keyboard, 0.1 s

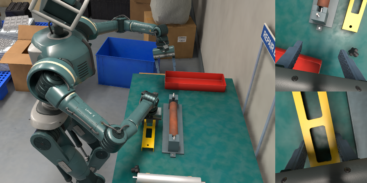R 66 1008 1123, 3 94 33, 100 0 -9, 56. L 157 844 1360, 18 94 -30, -98 20 6, 75. Base. Camera 1827, 0 59 81, 100 0 0

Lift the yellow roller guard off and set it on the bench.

R> f1 z22
